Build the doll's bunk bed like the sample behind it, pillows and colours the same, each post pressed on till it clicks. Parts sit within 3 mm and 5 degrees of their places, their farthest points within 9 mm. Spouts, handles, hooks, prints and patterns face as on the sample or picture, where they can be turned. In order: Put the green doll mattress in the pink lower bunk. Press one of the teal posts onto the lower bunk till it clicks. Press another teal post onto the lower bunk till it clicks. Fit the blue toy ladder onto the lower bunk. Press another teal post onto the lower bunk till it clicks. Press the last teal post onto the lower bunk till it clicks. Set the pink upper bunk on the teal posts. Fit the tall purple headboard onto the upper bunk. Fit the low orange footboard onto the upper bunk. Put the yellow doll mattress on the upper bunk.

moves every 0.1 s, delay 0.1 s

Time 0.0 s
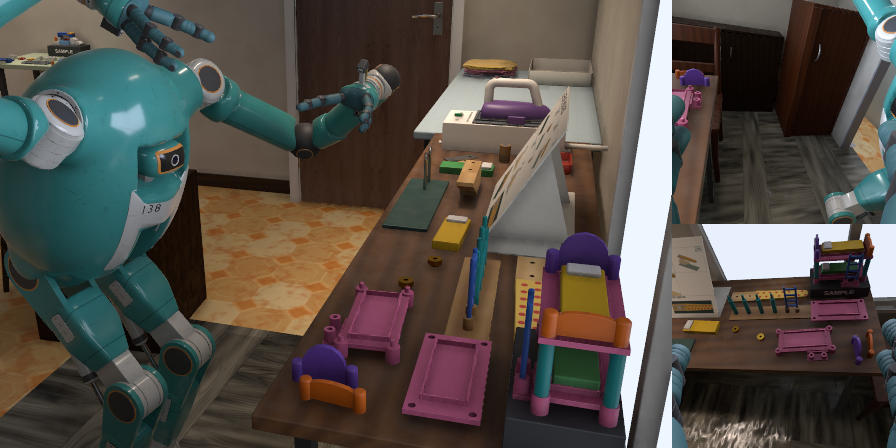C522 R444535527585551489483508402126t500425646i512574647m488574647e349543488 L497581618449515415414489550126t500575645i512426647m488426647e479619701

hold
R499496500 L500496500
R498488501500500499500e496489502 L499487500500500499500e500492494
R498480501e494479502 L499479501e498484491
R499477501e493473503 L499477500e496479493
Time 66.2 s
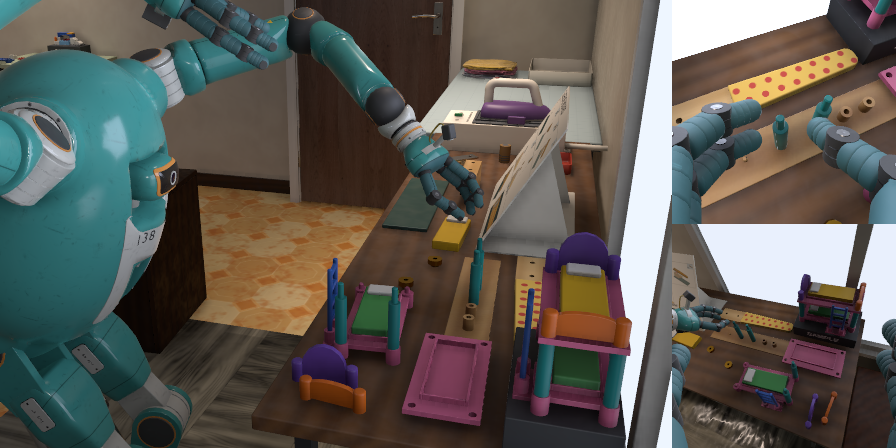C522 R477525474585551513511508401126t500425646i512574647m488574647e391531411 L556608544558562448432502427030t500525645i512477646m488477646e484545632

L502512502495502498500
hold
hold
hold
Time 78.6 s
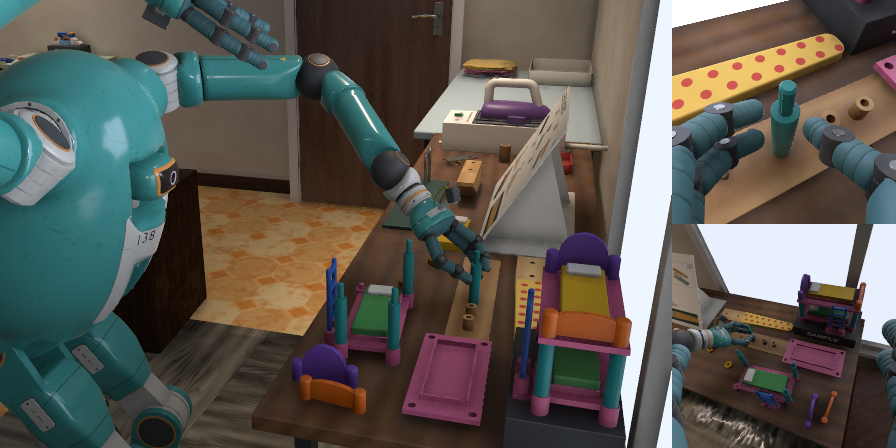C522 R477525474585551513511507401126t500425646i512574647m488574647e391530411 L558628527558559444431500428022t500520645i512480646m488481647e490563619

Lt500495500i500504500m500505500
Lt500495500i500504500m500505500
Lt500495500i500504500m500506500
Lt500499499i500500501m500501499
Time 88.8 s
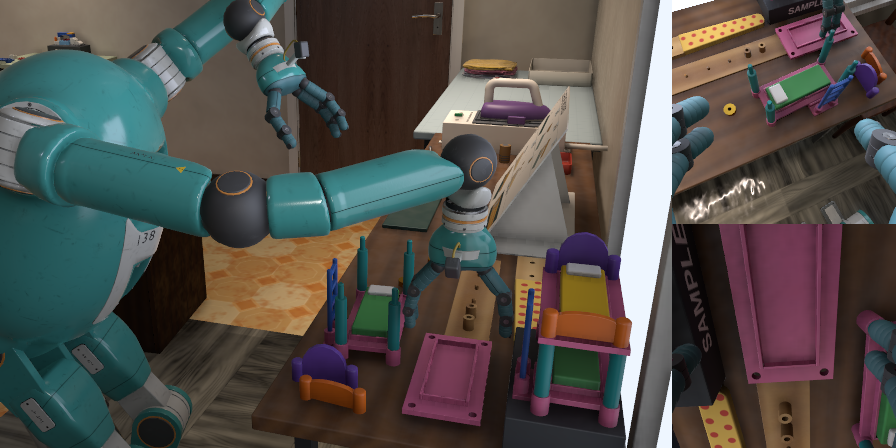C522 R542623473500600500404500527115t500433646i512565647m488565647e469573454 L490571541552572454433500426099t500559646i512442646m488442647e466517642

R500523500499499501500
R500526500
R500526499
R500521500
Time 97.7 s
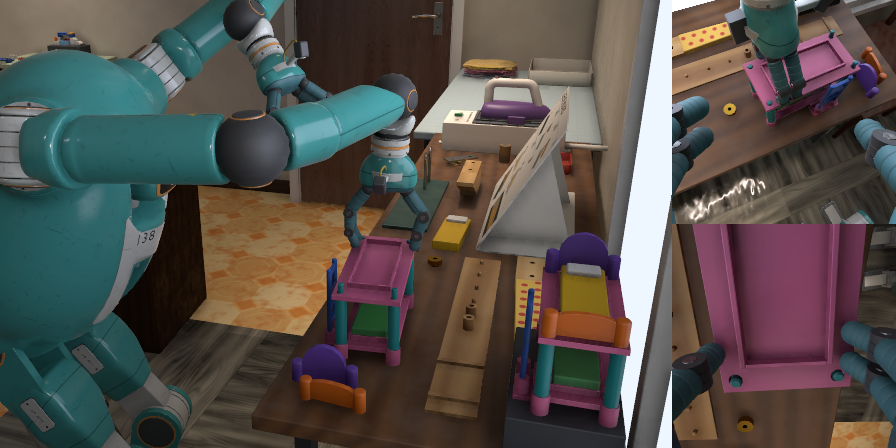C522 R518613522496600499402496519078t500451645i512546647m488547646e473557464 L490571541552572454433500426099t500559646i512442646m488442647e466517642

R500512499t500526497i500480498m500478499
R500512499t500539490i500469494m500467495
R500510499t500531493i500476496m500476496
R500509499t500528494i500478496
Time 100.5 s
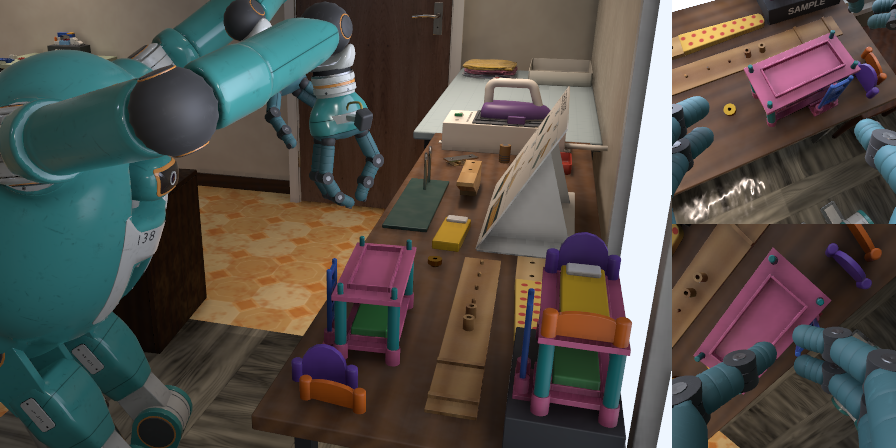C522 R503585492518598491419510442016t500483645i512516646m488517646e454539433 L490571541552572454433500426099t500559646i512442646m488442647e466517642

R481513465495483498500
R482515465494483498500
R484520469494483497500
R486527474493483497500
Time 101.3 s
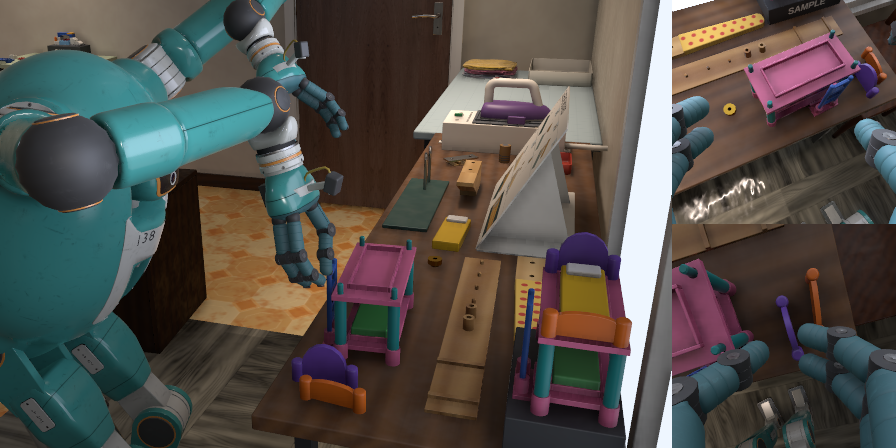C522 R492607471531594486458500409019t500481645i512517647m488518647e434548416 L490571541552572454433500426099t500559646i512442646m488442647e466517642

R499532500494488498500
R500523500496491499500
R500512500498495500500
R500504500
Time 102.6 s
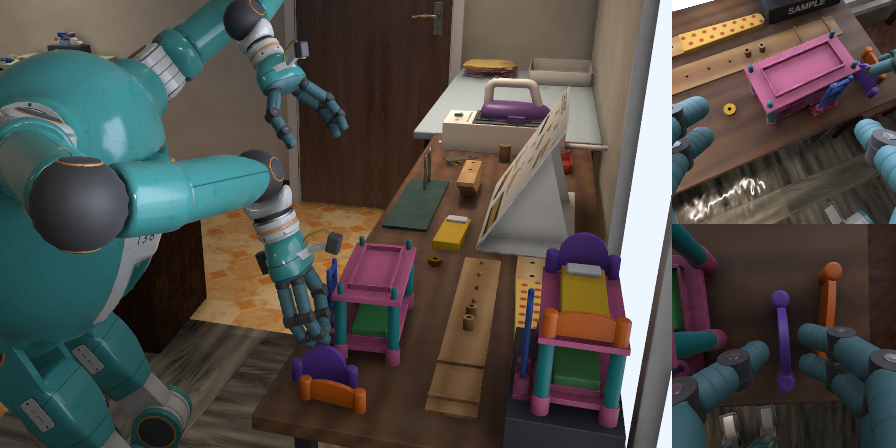C522 R493627471535592485474494404019t500481645i512517647m488518647e436558415 L490571541552572454433500426099t500559646i512442646m488442647e466517642

R502516499
R502512499
R501507499
R501503500
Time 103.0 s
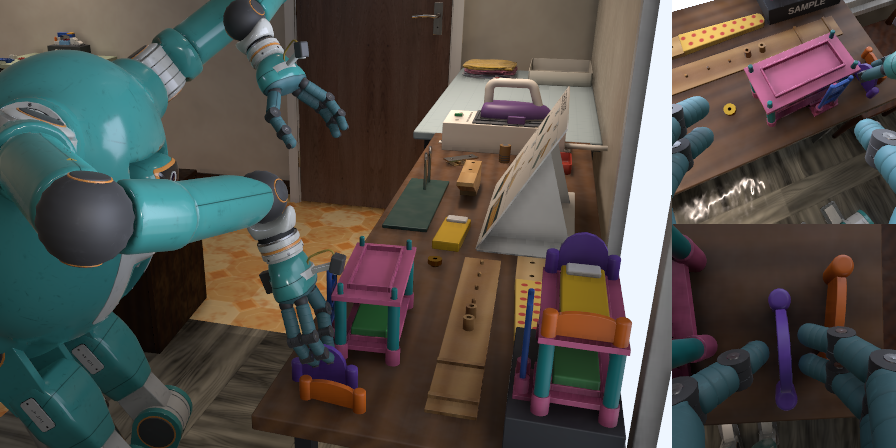C522 R494633470535592485474494404019t500481645i512517647m488518647e437561416 L490571541552572454433500426099t500559646i512442646m488442647e466517642

hold
R500500500t500502500i500498500m500498500
Rt500505500i500495500m500495500
hold
Rt500505500i500495500m500495500
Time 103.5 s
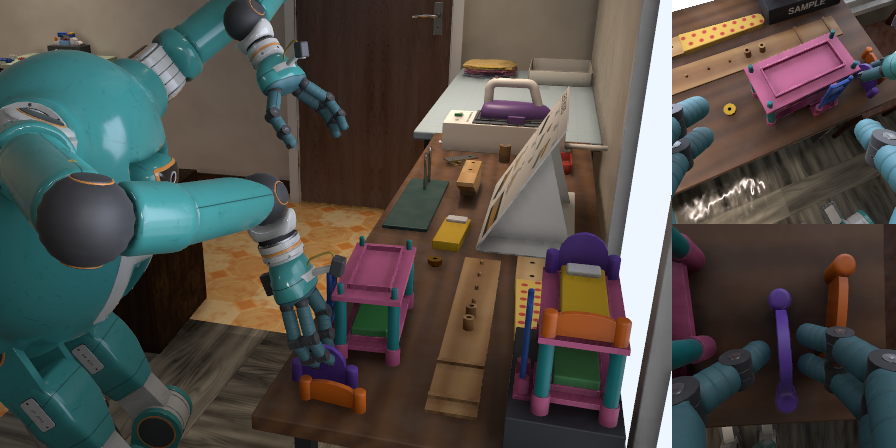C522 R494633470535592485474494404014t500484645i512515647m488515647e437561416 L490571541552572454433500426099t500559646i512442646m488442647e466517642

Rt500505500i500495500m500495500
Rt500505500i500495500m500495500
Rt500503500i500495500m500495500
Rt500505498i500496498m500496498
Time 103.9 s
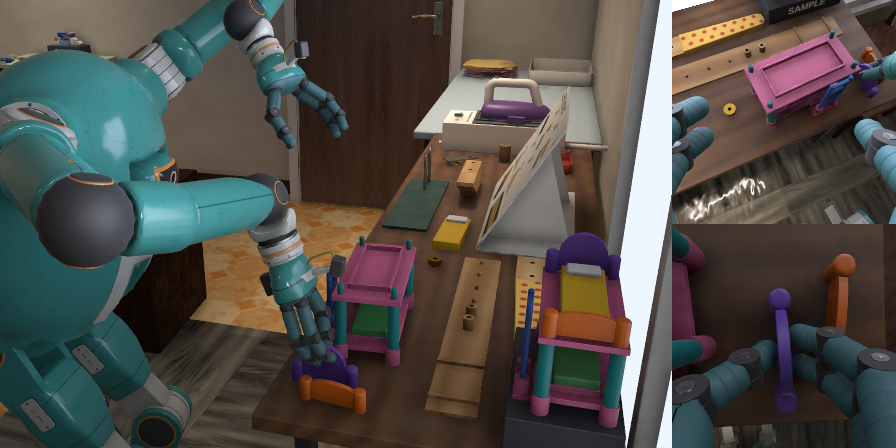C522 R494633470535592485474494404005t500488646i512510647m488510647e437561416 L490571541552572454433500426099t500559646i512442646m488442647e466517642

Rt500520489i500484492m500485492
Rt500533477i500474485m500475485
Rt500537472i500470482m500470482
R500495500t500536473e499494499
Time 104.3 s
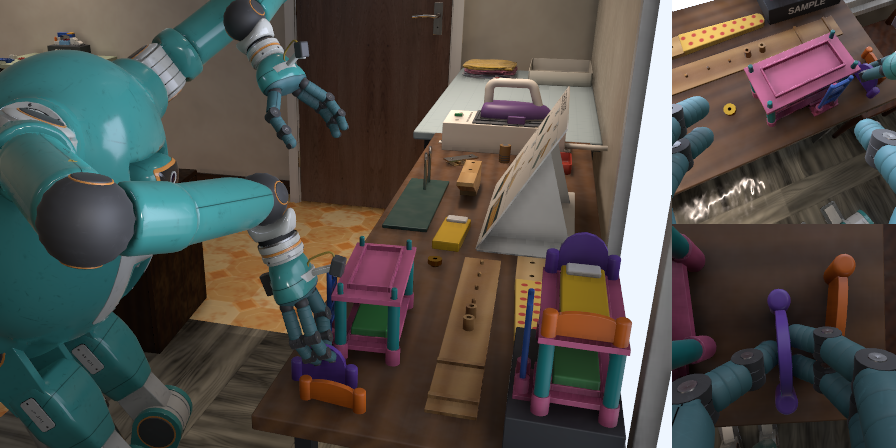C522 R494633470535592485474494404001t500491644i512509646m488509646e437561416 L490571541552572454433500426099t500559646i512442646m488442647e466517642

R500489500i500470481e499491500
R500483500t500535474e499489501
R499480501
R500480501
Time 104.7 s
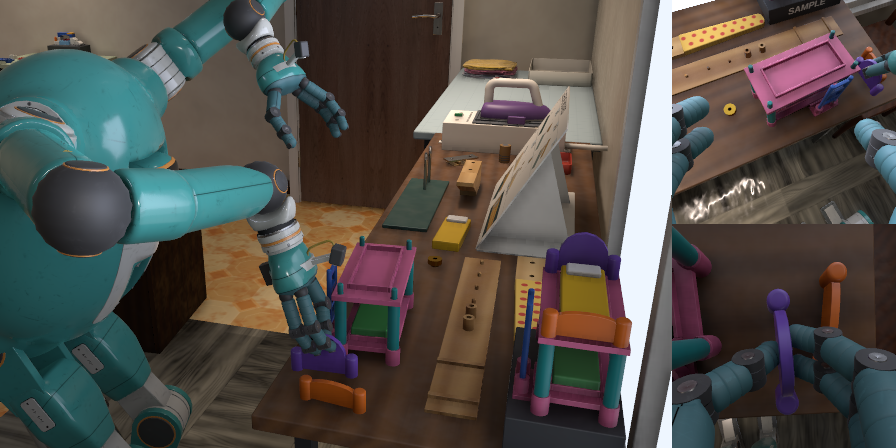C522 R494627470535592485474494404001t500491644i512509646m488509646e436556415 L490571541552572454433500426099t500559646i512442646m488442647e466517642

R500482500
R500489500
R500496500
hold
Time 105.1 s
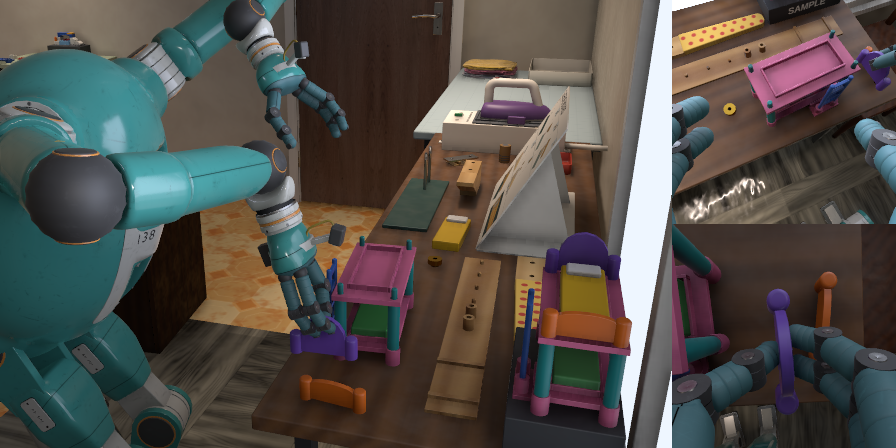C522 R494622470535592485474494404001t500491644i512509646m488509646e436554415 L490571541552572454433500426099t500559646i512442646m488442647e466517642

hold
R501491502500500499500 L505501504500497502500t500491500i500507500m500507500
R501480504501499497500 L510502509500494505500t500488500i500512500m500512500
R502468507502499494500 L517505514499490508500t500496500i500501500m500501500
R503459510502499492500 L522508518499487509500t500490500i500507501m500507501
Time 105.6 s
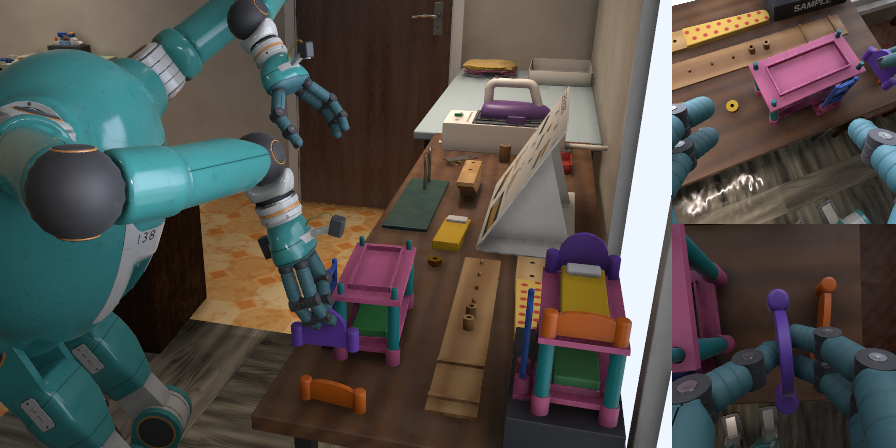C522 R494616472538591486475496403001t500491644i512509646m488509646e435551415 L493571544551575457438497422082t500550646i512450646m488450647e466518643

R505453513503498491500 L525512521499484508500t500504500i500504500m500504500
R506452516504498491500 L525514522499483507500t500501500m500504500
R508453520505498491500e500483503 L525516522499482504500t500500499i500503499m500503499
R510456524506497491500e504485506 L525517522498482502500i500502500e501506503
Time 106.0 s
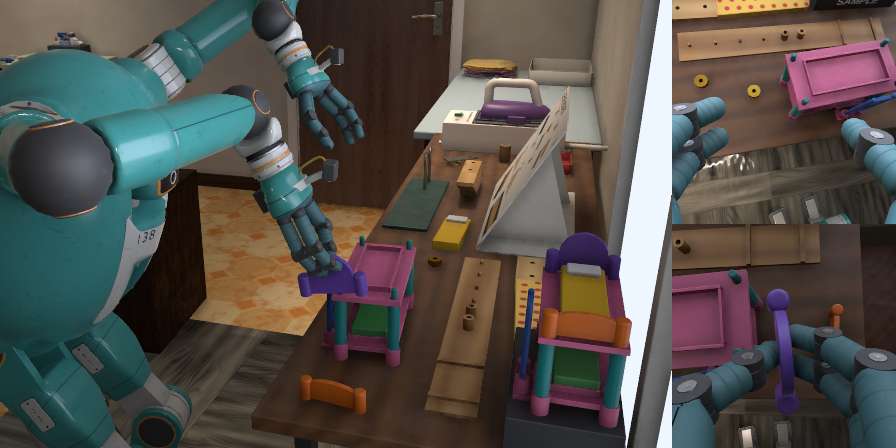C522 R497596478550586491477504403001t500491644i512509646m488509646e434544416 L504577553550580467459489410079t500550646i512454647m488453647e466522646

R512462530508497491500e511491509 L525518522496481501500t500494500i500506500m500505500
R515467535508497493500e519493514 L524517521495481500500t500477498i500518499m500518499
R518473540507497496500e528494521 L524519521495482500500t500499500i500499500m500499500
R519477543506498499500e532494525 L525520522494483500500t500506500
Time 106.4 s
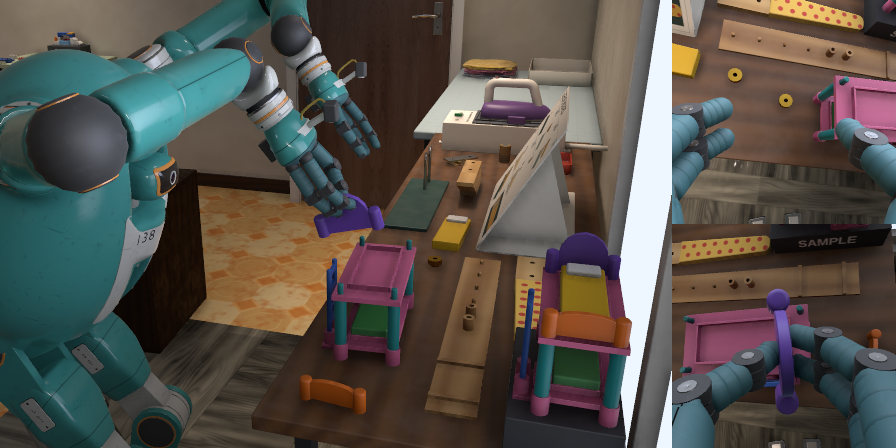C522 R503580491560580503482517403001t500491644i512509646m488509646e442541422 L514584562557579477485482403054t500536645i512464646m488464646e467526648

R519479544504499502500 L525519522493483500500
R519482544501499505500 L524519522492483501500
R518487543498499506500 L524519521491483501500
R517496540496500507500 L525520521491483501500
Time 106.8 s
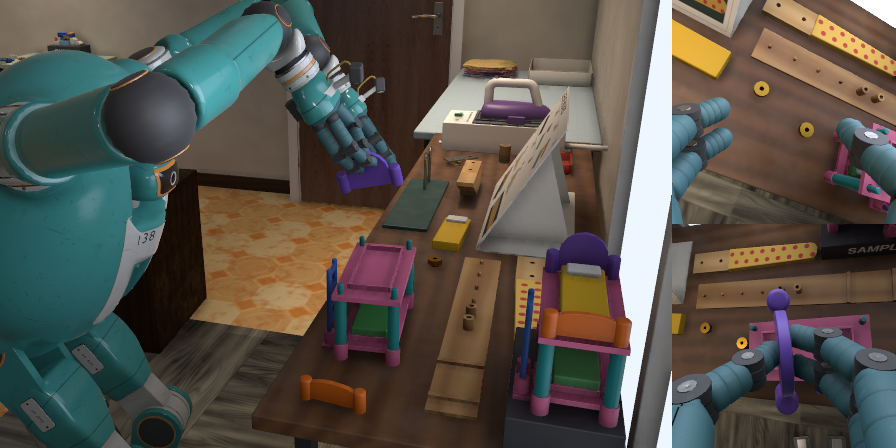C522 R511572510556582507483520403001t500491644i512509646m488509646e457537439 L525592572561578484511472405073t500546646i512455647m488455646e468532651

R516509535495501508500 L525520522492483500500
R514522530493502509500 L524519521492484501500
R512535525491502509500 L523519520491484503500e502508502
R510542522490502509500 L524518520491484505500
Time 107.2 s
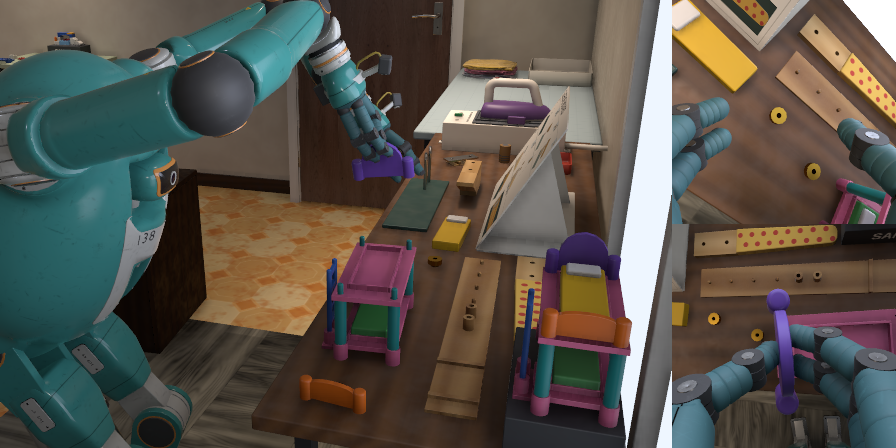C522 R517578525545589498479508403001t500491644i512509646m488509646e468538458 L536601581563577489534460415074t500546646i512455646m488455646e469537652

R507543516491502508500 L522517519492485507500
R504539511492502507500t500535475i500469481m500470482 L521516517493487510500
R503529505495501504500 L519514516494488512500
R501520502 L518513514495488513500
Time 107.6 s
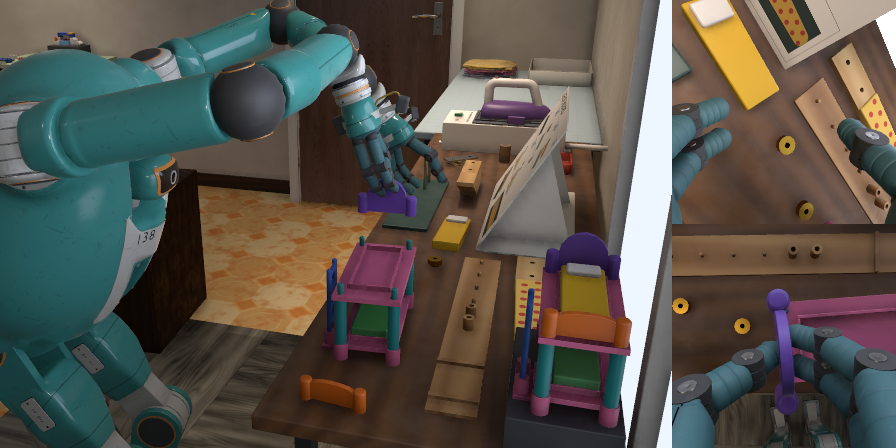C522 R520595531534593485476493403001t500491644i512509646m488509646e473544470 L546608589554584492556457429074t500546646i512455646m488455646e471540651

R500511500 L517513513496488514500
L516513512497489514500
R500500500 L515513513498489515500
L514513512498489515500
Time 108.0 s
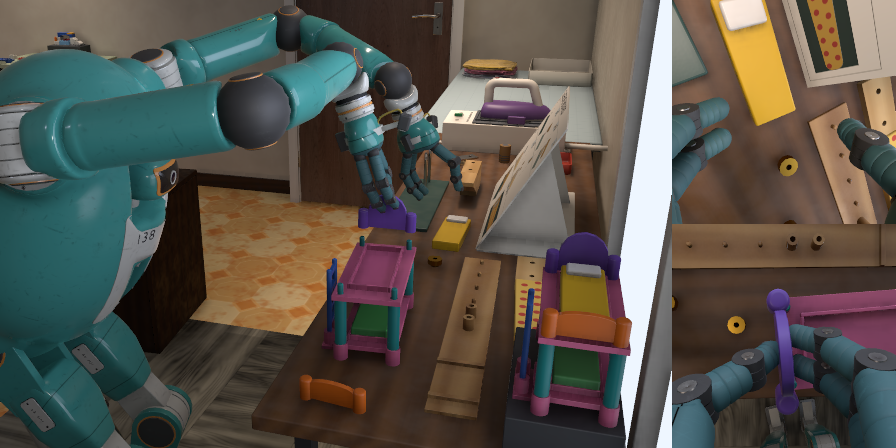C522 R520599531534593484476492403001t500491644i512509646m488509646e473546470 L552615595537593495576467443074t500546646i512455646m488455646e477544644

L514513510499490515500
L514514510500490515500
L513513510501489515500
L512513510502490514500
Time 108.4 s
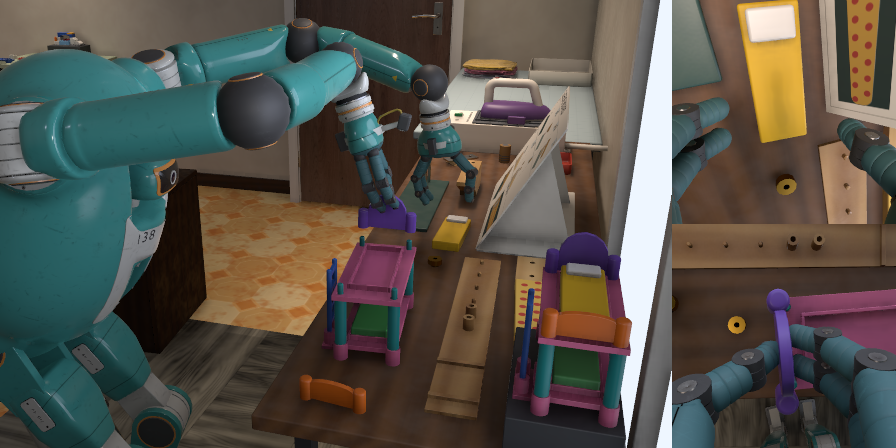C522 R520599531534593484476492403001t500491644i512509646m488509646e473546470 L558620599514599497589486456074t500546646i512455646m488455646e485551632

L510509507502492510500
L507507505501494507500
hold
hold
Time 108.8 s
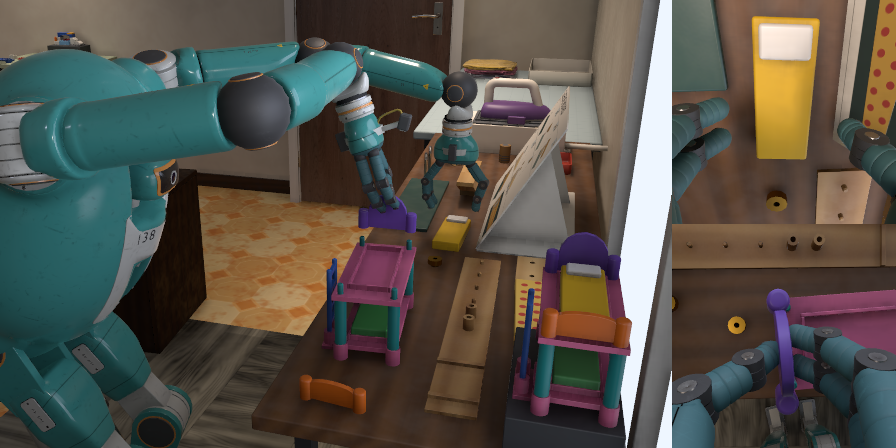C522 R520599531534593484476492403001t500491644i512509646m488509646e473546470 L561624602500600500594500466074t500546646i512455646m488455646e489557620

hold
hold
hold
R500502498
R499503497499500499500
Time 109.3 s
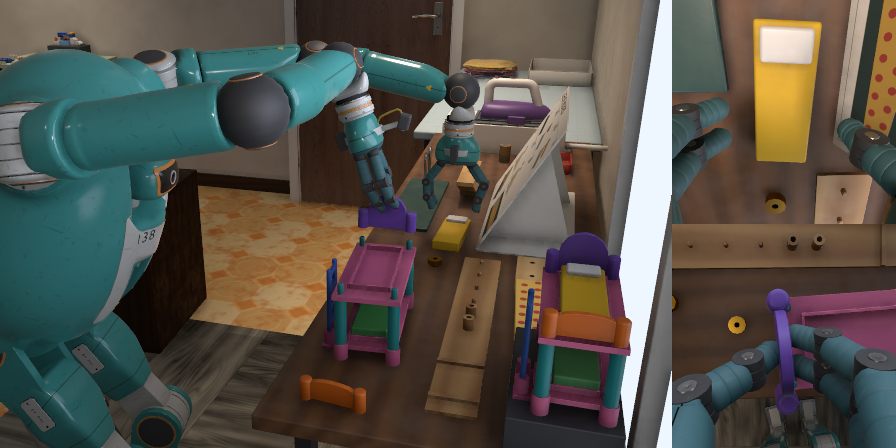C522 R520599531534593484476492403001t500491644i512509646m488509646e473546469 L561624602500600500594500466074t500546646i512455646m488455646e489557620

R499504496
R499504496499500499500
R499504496
R499505497
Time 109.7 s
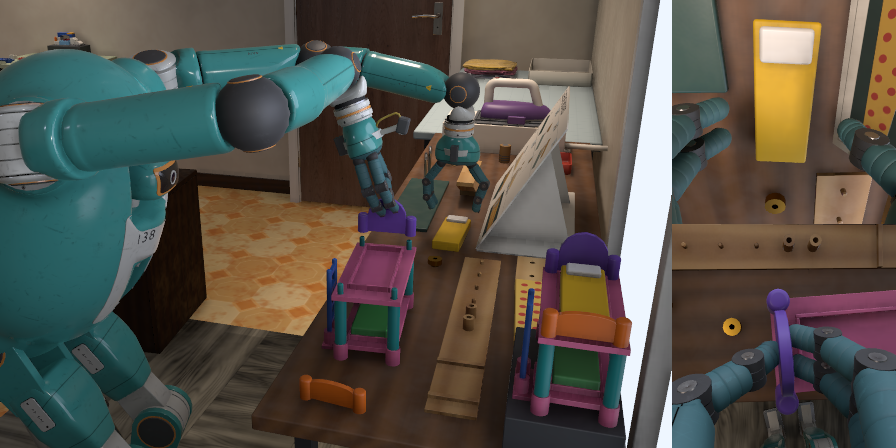C522 R520600529536592483476491403001t500491644i512509646m488509646e473547468 L561624602500600500594500466074t500546646i512455646m488455646e489557620

R500505499
R500506500
R500506500500501499500
R500506500
